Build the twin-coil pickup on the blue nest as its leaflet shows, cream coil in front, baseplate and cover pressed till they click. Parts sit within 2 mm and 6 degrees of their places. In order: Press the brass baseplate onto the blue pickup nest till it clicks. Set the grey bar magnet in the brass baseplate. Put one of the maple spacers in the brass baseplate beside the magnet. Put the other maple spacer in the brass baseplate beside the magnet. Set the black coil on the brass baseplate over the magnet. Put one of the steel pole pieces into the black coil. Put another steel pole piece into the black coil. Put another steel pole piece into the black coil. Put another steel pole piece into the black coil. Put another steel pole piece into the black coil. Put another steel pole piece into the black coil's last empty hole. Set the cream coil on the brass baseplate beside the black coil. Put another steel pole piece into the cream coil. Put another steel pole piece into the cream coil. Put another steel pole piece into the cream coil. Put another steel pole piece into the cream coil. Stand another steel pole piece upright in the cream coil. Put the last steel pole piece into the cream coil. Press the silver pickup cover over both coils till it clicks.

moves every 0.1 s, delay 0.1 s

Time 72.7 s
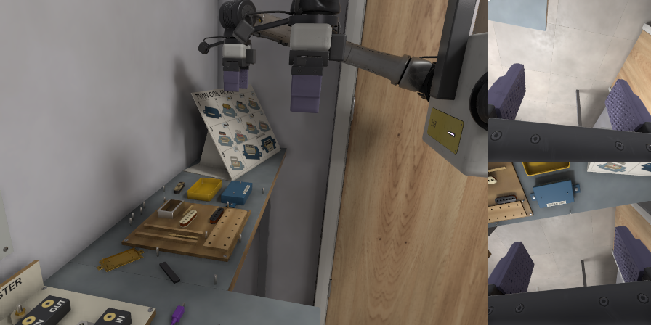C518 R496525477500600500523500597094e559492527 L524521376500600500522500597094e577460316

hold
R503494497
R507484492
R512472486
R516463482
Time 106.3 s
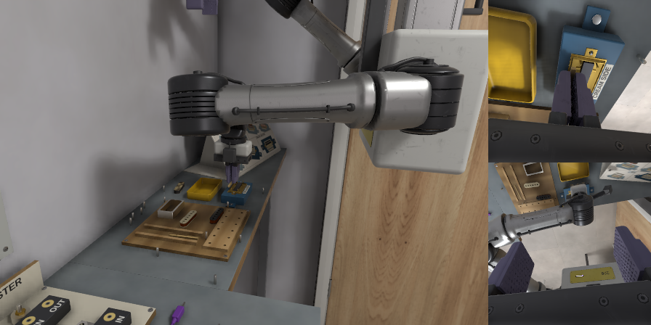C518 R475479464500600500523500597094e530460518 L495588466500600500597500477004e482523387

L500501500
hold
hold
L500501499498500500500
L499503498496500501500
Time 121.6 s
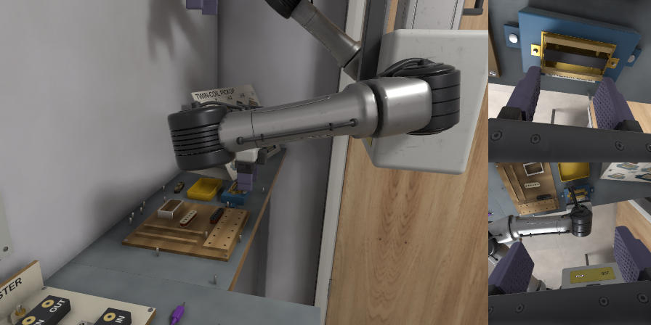C518 R475479464500600500523500597094e530460518 L505588461500600500523500597062e483535383

L501503501
L500503501
L500502501
hold
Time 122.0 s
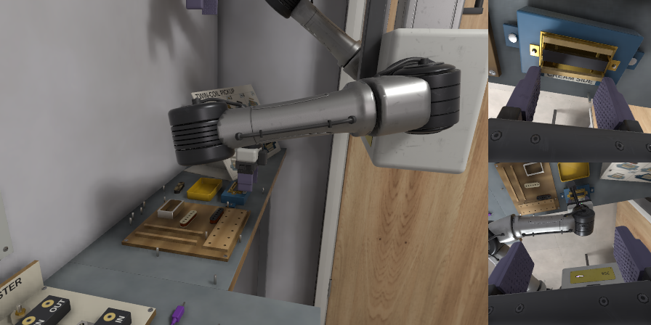C518 R475479464500600500523500597094e530460518 L505589462499600496522504597062e483534385

L501501501502500500500
L500501500504500499500
L501501499
hold
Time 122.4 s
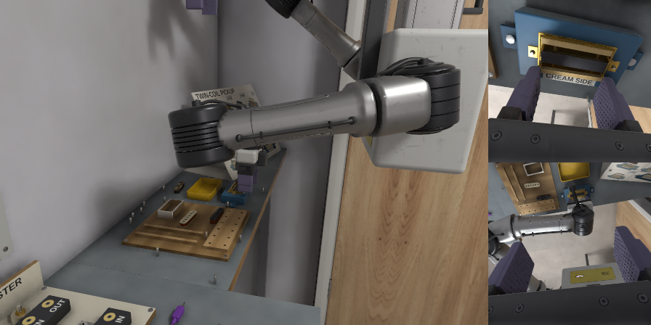C518 R475479464500600500523500597094e530460518 L505590462499600499522501597062e483535384

hold
L500501500
hold
hold
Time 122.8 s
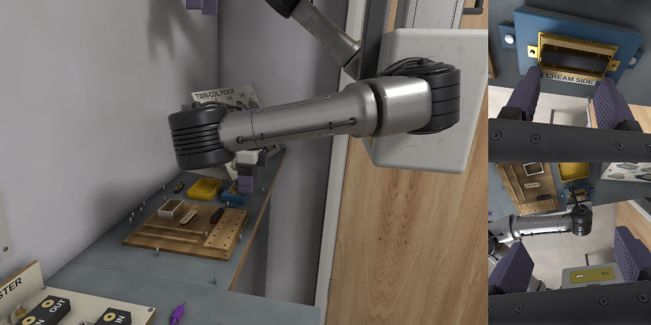C518 R475479464500600500523500597094e530460518 L505590462500600500523500597062e483536383

hold
L500500500500500500508
hold
hold
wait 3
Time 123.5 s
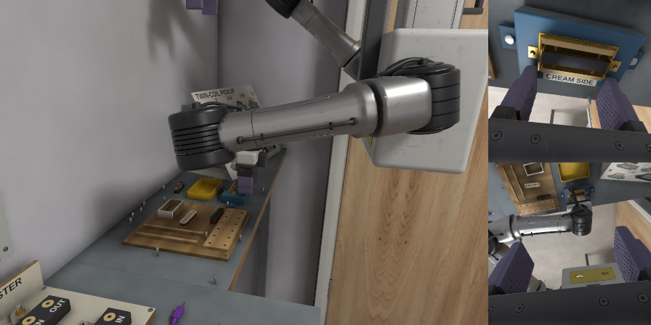C518 R475479464500600500523500597094e530460518 L505590462500600500523500597070e483536383

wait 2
L498488497
L494479491500501500506
L483482476
L474493461500501500500
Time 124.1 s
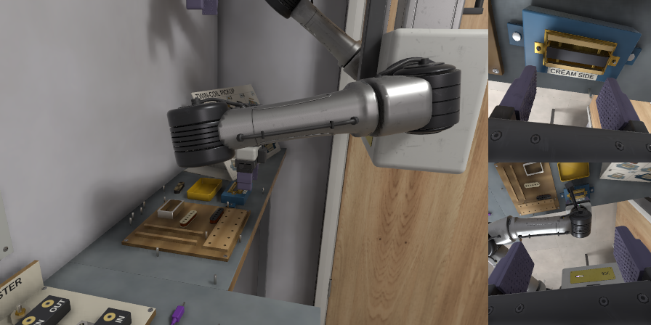C518 R475479464500600500523500597094e530460518 L504586460500600500523500597070e483533381

L469499453500501500500
L468501452500502500500
L467501453
L469503454500501500500e515491456
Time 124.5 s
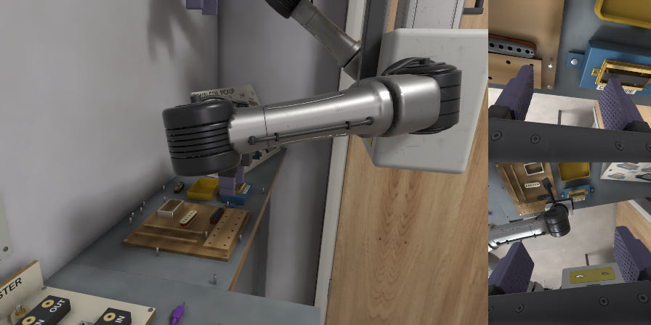C518 R475479464500600500523500597094e530460518 L493584443500600500525500597076e486530361

L477511465500501500500e512496470
L486518479e508504484
L495515493e504508495
hold
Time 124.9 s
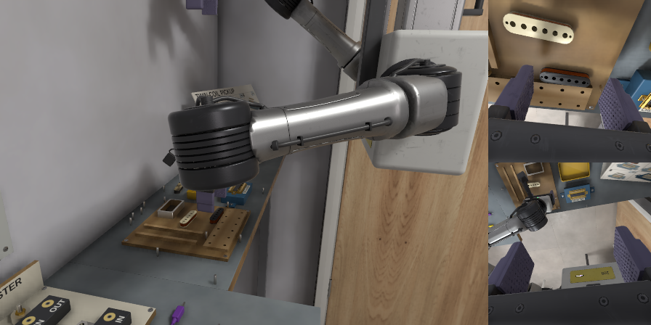C518 R475479464500600500523500597094e530460518 L483588428500600500526500596076e492529347

hold
hold
hold
L500500500
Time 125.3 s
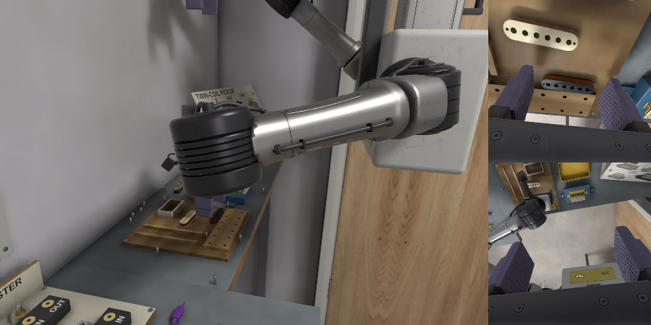C518 R475479464500600500523500597094e530460518 L483590427500600500526500596076e492530347

L500500501
hold
hold
hold
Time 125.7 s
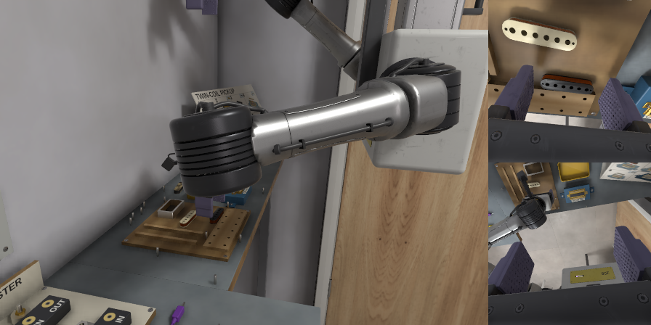C518 R475479464500600500523500597094e530460518 L483590428500600500526500596076e492530347

L501505500
L501511500
L500512501
L500509501
hold
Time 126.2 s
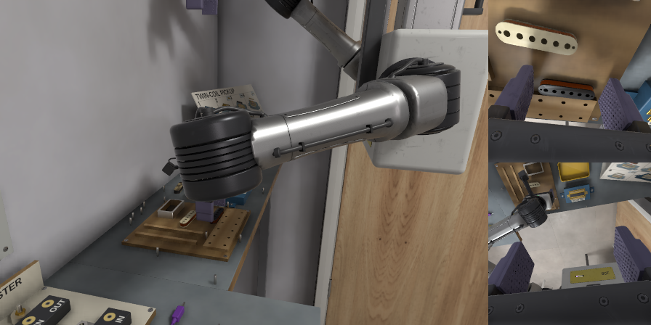C518 R475479464500600500523500597094e530460518 L483593428500600500526500596076e492532348

hold
hold
L500500500500500500488
L500501500
hold
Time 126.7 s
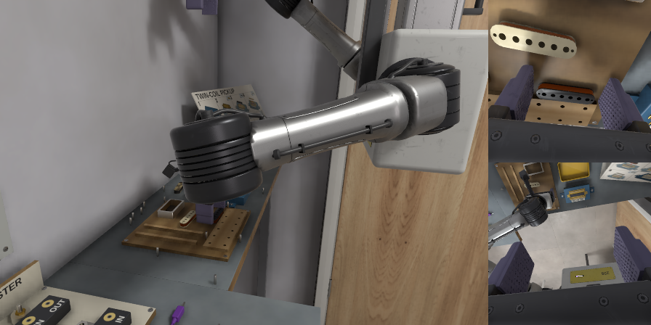C518 R475479464500600500523500597094e530460518 L483594428500600500526500596076e492533348

hold
hold
hold
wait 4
L500487501
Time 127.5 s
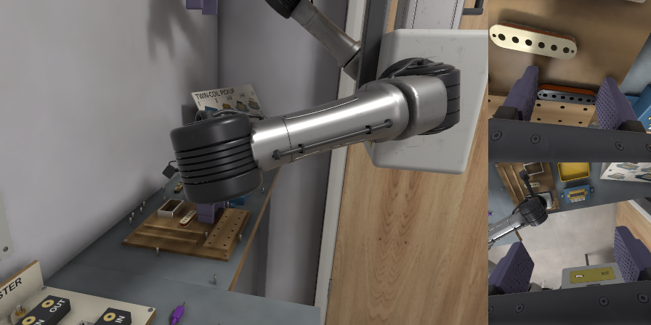C518 R475479464500600500523500597094e530460518 L483594428500600500526500596067e492533348

L501475506
L505471521500499500500
L510477537
L513487550500499500500e482494549
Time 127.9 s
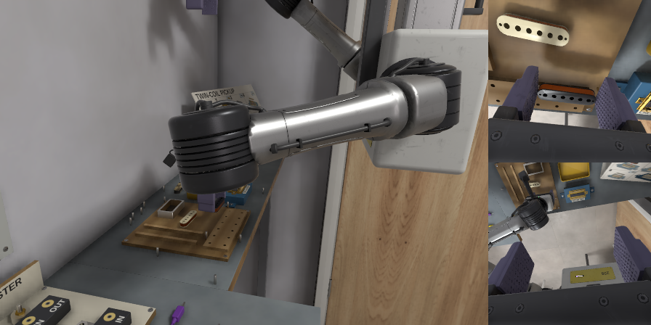C518 R475479464500600500523500597094e530460518 L484587431500600500526500597067e490530350

L514495554500499500500e484498554
L515499554500499500500
L515501552500498500500
L511507541
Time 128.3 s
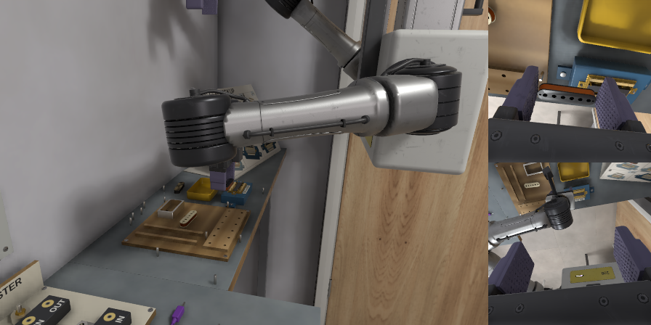C518 R475479464500600500523500597094e530460518 L489583452500600500524500597067e484529371

L507511526
L503509511
hold
hold
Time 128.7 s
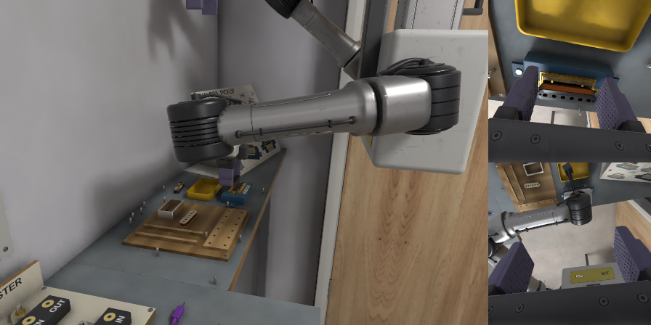C518 R475479464500600500523500597094e530460518 L493586465500600500523500597067e483532384

hold
hold
hold
L500500499
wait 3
L499502500
L498503500
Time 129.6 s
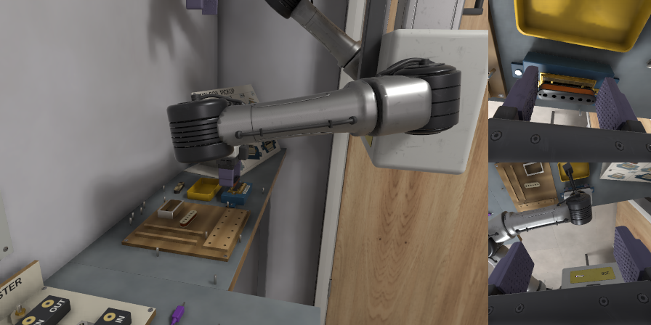C518 R475479464500600500523500597094e530460518 L493587465500600500523500597067e483533384

L499503499
L501502499
hold
L501502500
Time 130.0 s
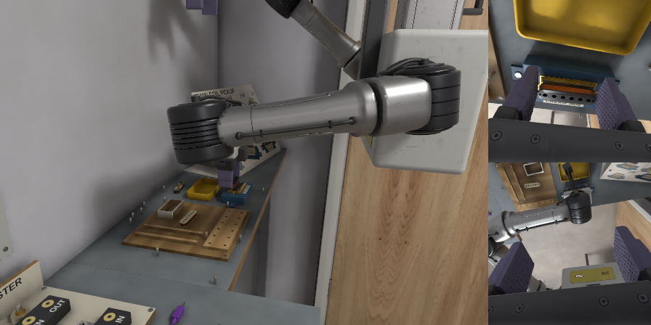C518 R475479464500600500523500597094e530460518 L492587464500600500523500597067e483533384

L500502500
L499501500
L499501500
L500502500
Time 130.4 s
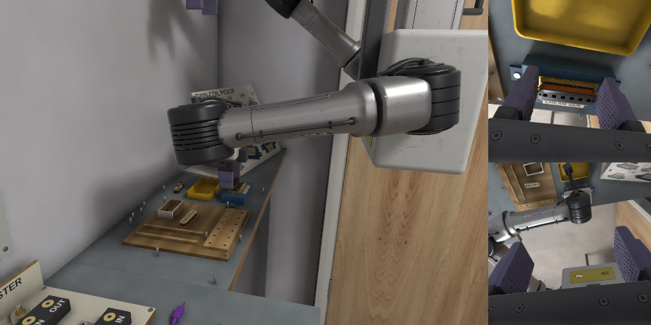C518 R475479464500600500523500597094e530460518 L492588465500600500523500597067e483534384

hold
hold
hold
L500500500500500500508
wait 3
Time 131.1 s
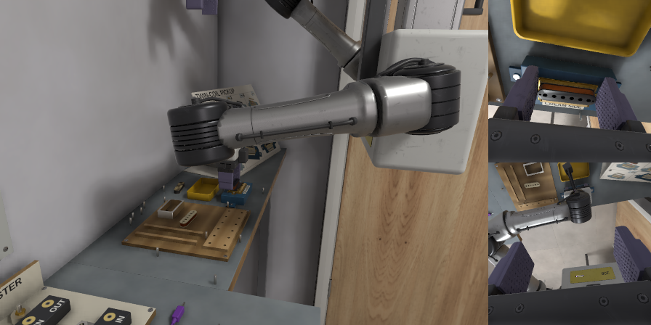C518 R475479464500600500523500597094e530460518 L492589465500600500523500597067e483534384

hold
hold
hold
hold
L499489498
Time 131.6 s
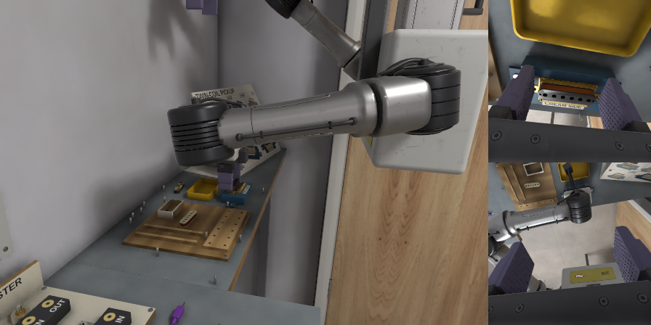C518 R475479464500600500523500597094e530460518 L492589465500600500523500597075e483534384

L499479493500500500460
L496482477500500500460
L493493459500500500460e503490457
L492500448
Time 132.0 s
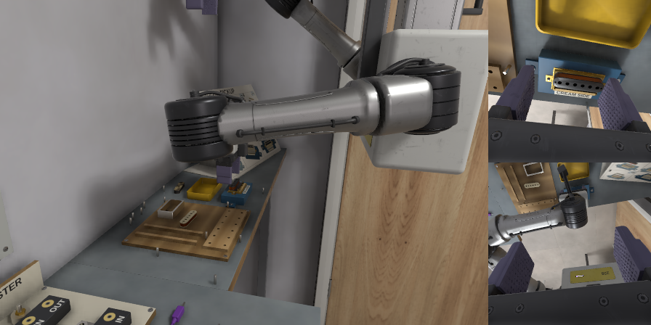C518 R475479464500600500523500597094e530460518 L491583459500600500523500597072e483531380

L493503449500500499460
L495511464499500499460
L497517481499500500468
L499513494
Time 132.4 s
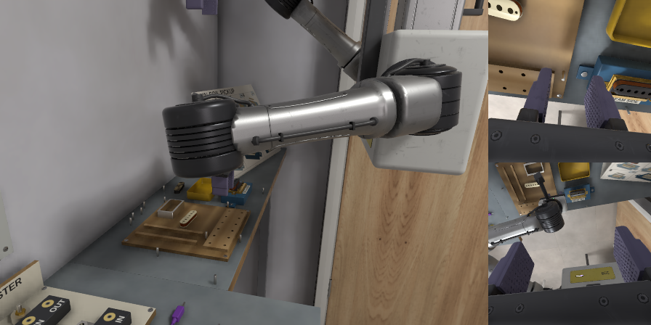C518 R475479464500600500523500597094e530460518 L489586441500600500523500597036e486530360

L500505498
hold
hold
L500505501
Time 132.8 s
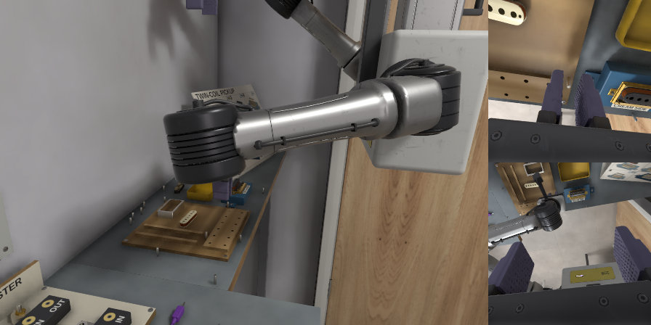C518 R475479464500600500523500597094e530460518 L489588440500600500523500597018e487531359

L500509501
L500510500
L500507500
L500504500
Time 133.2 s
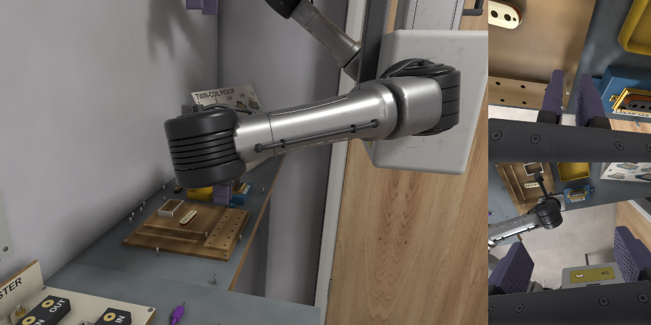C518 R475479464500600500523500597094e530460518 L489591440500600499523501597018e487533359

hold
hold
L500500500500500500482
L500501500
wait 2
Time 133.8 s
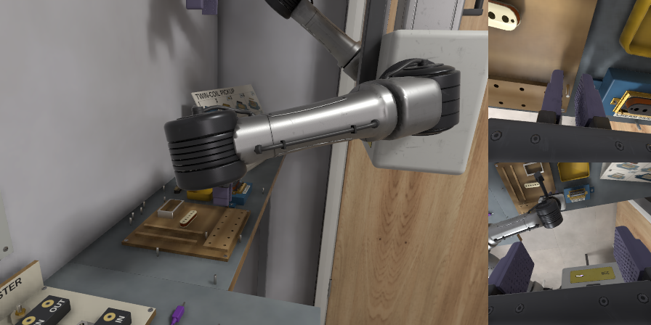C518 R475479464500600500523500597094e530460518 L489592440500600499523501597013e487534359

hold
hold
hold
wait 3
L500486502
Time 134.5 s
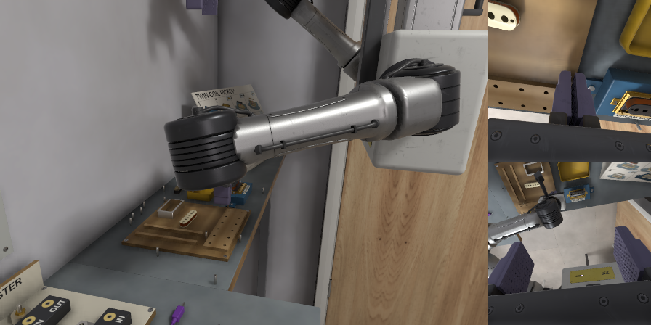C518 R475479464500600500523500597094e530460518 L489592440500600500523501597003e487534359

L501472508
L503470526
L505480543e488488541
L506493545
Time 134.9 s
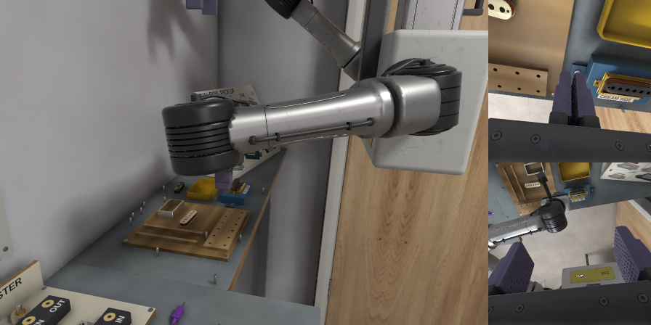C518 R475479464500600500523500597094e530460518 L490583446500600499523501597003e486530363

L504502534
L502506516
L501503505
hold
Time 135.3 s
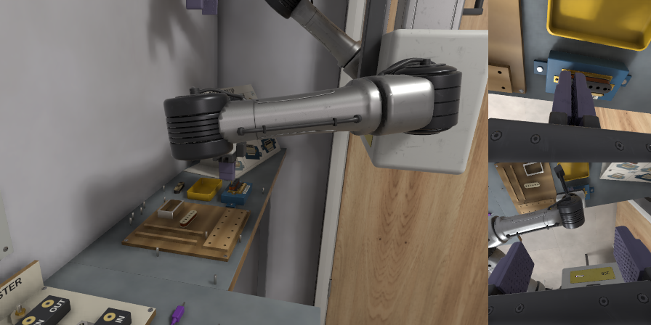C518 R475479464500600500523500597094e530460518 L491583458500600499523501597003e483529378

hold
L500501500
L500502500
L500504500
L500505500
